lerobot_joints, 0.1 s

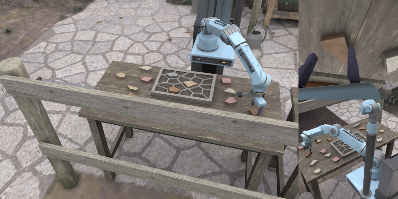R joints -23 64 21 55 -42 75 -99, 641 355 50, -1 0 -100, -87 -49 1, 64. Torso joints 520. Base. Camera 1862 172 1184, -68 -26 -69, -30 95 -6
{"j1.pos": -22.6, "j2.pos": 64.4, "j3.pos": 21.4, "j4.pos": 55.3, "j5.pos": -42.2, "j6.pos": 75.3, "j7.pos": -98.6, "grip.pos": 89, "t1.pos": 519.8, "forward.pos": 0.0, "left.pos": 0.0, "turn_left.pos": 0.0}

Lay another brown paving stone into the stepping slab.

{"j1.pos": -22.5, "j2.pos": 65.1, "j3.pos": 21.4, "j4.pos": 55.9, "j5.pos": -42.0, "j6.pos": 73.3, "j7.pos": -97.4, "grip.pos": 89, "t1.pos": 519.8, "forward.pos": 0.0, "left.pos": -0.1, "turn_left.pos": 0.0}
